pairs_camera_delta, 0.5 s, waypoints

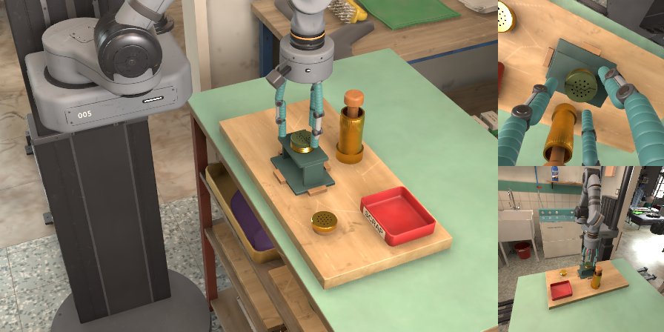R 109 -72 1419, 1 79 62, -100 0 2, 68. Base. Camera 962, -2 -79 -62

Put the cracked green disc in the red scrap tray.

position x=+0 y=+9 z=+7 rotation rx=+0.0 ry=-0.2 rz=+0.1 | base forward=-1 left=+0 turn_left=+0.0
